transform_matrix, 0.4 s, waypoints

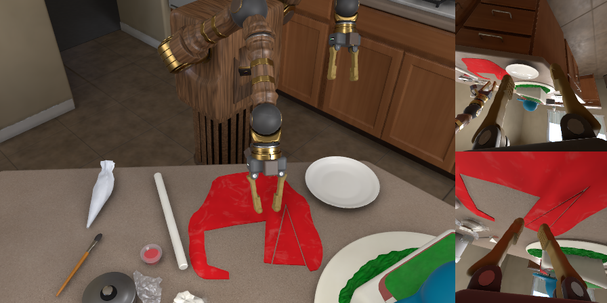R 569 -421 76, 35 -32 -88, 58 81 -6, 27. L 438 71 170, 38 -43 -82, 43 87 -25, 67. Camera 1001 -973 845, -54 53 -65, 71 71 -1
right matrix: -0.732 0.583 0.352 0.569 0.491 0.810 -0.320 -0.421 -0.472 -0.061 -0.880 0.076; gripper: 0.027
left matrix: -0.817 0.431 0.382 0.438 0.255 0.865 -0.431 0.071 -0.516 -0.255 -0.818 0.170; gripper: 0.067

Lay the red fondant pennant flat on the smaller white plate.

right matrix: -0.520 0.749 0.411 0.641 0.580 0.663 -0.474 -0.431 -0.628 -0.008 -0.779 0.048; gripper: 0.019
left matrix: -0.684 0.581 0.442 0.443 0.275 0.766 -0.581 0.117 -0.676 -0.276 -0.684 0.176; gripper: 0.064
